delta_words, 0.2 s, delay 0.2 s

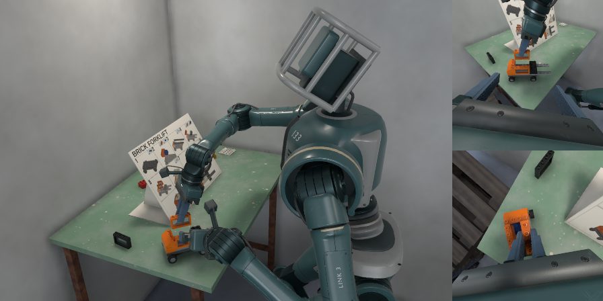R -162 686 981, -32 94 -13, -36 1 93, 15. L -75 631 810, -30 49 82, 95 20 23, 110. Base. Camera 802, -1 43 90, 100 3 0

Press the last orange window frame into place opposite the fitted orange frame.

R right 1 down 4 tipaway 1 close 15 L right 0 B500500500
